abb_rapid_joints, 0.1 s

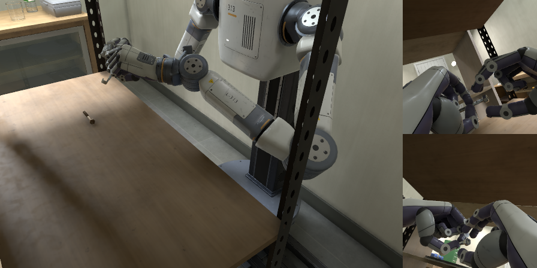R joints 8 26 -21 124 -60 6 106, 512 -55 965, 65 74 -14, 22 -1 98, 24, tips 15 27 124, 24 66 126, 6 66 125, -10 40 66, -22 39 60. L joints 47 35 -55 124 5 -35 64, 539 -35 957, 52 -65 -56, -53 26 -80, 0, tips 18 -39 106, 19 -52 108, 6 -45 63, -10 -42 56, -22 -42 51. Torso joints 551. Camera 787 706 1279, -48 -67 -56, -81 58 1
T_ROB_R: MoveAbsJ [8.2,26.5,-20.7,124.2,-59.9,5.6,105.7], vmax, fine, tool0;
T_ROB_R: g_MoveTo 24.4;
T_ROB_R: Set_thumb [15.0,27.0,124.3];
T_ROB_R: Set_index [23.8,66.4,125.6];
T_ROB_R: Set_middle [6.0,66.4,125.4];
T_ROB_R: Set_ring [-10.0,40.0,66.0];
T_ROB_R: Set_little [-21.6,38.7,59.5];
T_ROB_L: MoveAbsJ [46.6,35.4,-55.2,124.2,4.5,-35.4,64.3], vmax, fine, tool0;
T_ROB_L: g_MoveTo 0.0;
T_ROB_L: Set_thumb [17.6,-39.0,106.3];
T_ROB_L: Set_index [19.1,-51.8,107.6];
T_ROB_L: Set_middle [6.5,-44.7,62.9];
T_ROB_L: Set_ring [-10.1,-42.4,56.3];
T_ROB_L: Set_little [-21.8,-41.8,51.0];
Set_torso [551.0];

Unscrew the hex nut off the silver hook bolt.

T_ROB_R: MoveAbsJ [8.8,29.3,-25.3,126.4,-58.0,-4.6,110.0], vmax, fine, tool0;
T_ROB_R: Set_thumb [14.9,27.1,124.3];
T_ROB_R: Set_index [24.1,66.9,125.0];
T_ROB_R: Set_middle [6.7,66.7,125.4];
T_ROB_R: Set_ring [-10.0,40.1,66.2];
T_ROB_R: Set_little [-21.3,38.6,59.5];
T_ROB_L: MoveAbsJ [42.3,33.8,-52.9,124.0,-1.4,-33.2,65.2], vmax, fine, tool0;
T_ROB_L: g_MoveTo 0.2;
T_ROB_L: Set_thumb [18.9,-51.0,102.0];
T_ROB_L: Set_index [24.3,-34.0,90.7];
T_ROB_L: Set_middle [6.4,-44.8,62.8];
T_ROB_L: Set_ring [-10.5,-41.9,56.8];
T_ROB_L: Set_little [-21.2,-40.9,51.7];
